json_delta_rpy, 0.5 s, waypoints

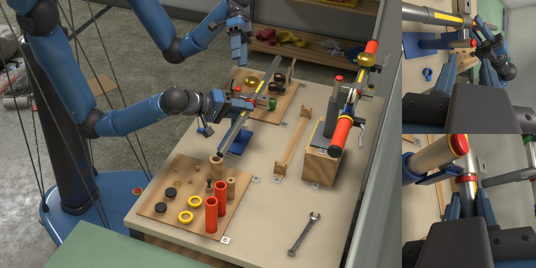R 638 -60 170, 76 57 -32, 40 -1 92, 25. L 557 88 242, 34 -81 -47, -23 -56 80, 37. Base. Camera 1016 -1218 1088, -32 70 -64, 91 40 -1

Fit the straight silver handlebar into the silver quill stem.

{"right": {"position": {"x": -0.3, "y": 27.9, "z": 1.7}, "rotation": {"roll": 0.0, "pitch": 0.0, "yaw": -0.5}, "grip": 0.00}, "left": {"position": {"x": -0.1, "y": -5.5, "z": 0.5}, "rotation": {"roll": 0.3, "pitch": 0.0, "yaw": 0.0}}, "base": {"forward": 0.0, "left": -1.0, "turn_left": -0.2}}
